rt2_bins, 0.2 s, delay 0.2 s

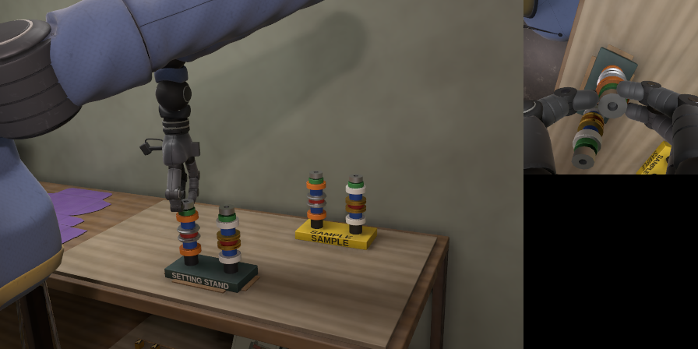R 547 -168 183, -1 0 -100, 96 28 -1, 26, tips 0 -26 158, 15 16 159, -15 29 161. Base. Camera -484 -818 612, 88 38 -29, 38 -92 -5

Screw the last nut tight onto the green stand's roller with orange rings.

0 128 127 128 128 128 128 186 128 128 128 128 132 128 128 128 128 128 128 128
